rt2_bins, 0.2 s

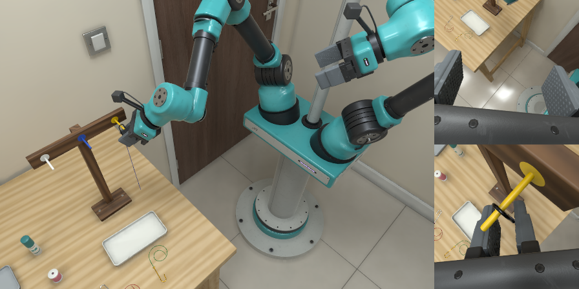R 722 -179 316, 56 -47 -68, -64 -77 0, 20. L 372 165 565, 53 -63 -56, -82 -55 -15, 94. Camera 953 439 988, -45 -48 -75, -73 68 1

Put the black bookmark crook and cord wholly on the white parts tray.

0 128 128 128 128 128 128 255 128 128 128 128 128 128 0
